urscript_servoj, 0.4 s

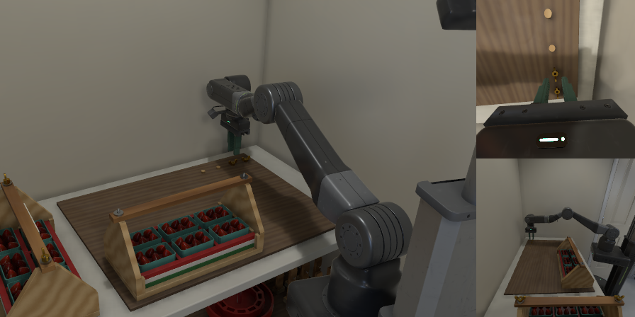R joints -9 78 17 0 85 -97, 827 62 70, 0 0 -100, 96 29 0, 25. Torso joints 455. Base. Camera -676 552 834, 85 -29 -45, -29 -95 5
servoj([-0.1657, 1.3538, 0.3054, 0.0006, 1.4773, -1.6969])
rq_move(198)
set_torso([0.455])
set_base([0.000, 0.000, 0.0000])

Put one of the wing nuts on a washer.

servoj([-0.1666, 1.3699, 0.3263, 0.0006, 1.4406, -1.6961])
set_base([0.000, 0.000, 0.0001])
